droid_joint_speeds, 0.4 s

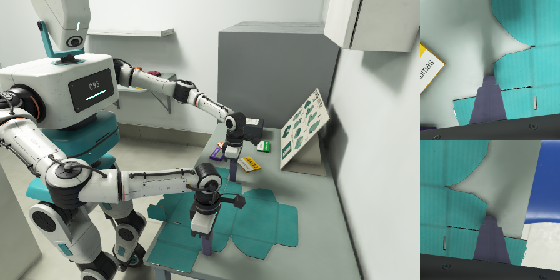R joints 72 24 -81 57 75 -83 35, 586 -201 12, 0 -1 -100, -2 -100 1, 0. L joints 72 17 -81 52 74 -83 33, 593 163 12, 0 0 -100, -2 -100 0, 0. Torso joints 377. Base. Camera 728 -693 650, -23 85 -47, 97 26 0

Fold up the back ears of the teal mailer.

[0.03, 0.01, 0.01, 0.05, 0.00, -0.05, 0.04, 1.00, 0.03, 0.02, 0.02, 0.07, 0.00, -0.05, 0.04, 1.00, 0.000, 0.000, 0.000, 0.000]
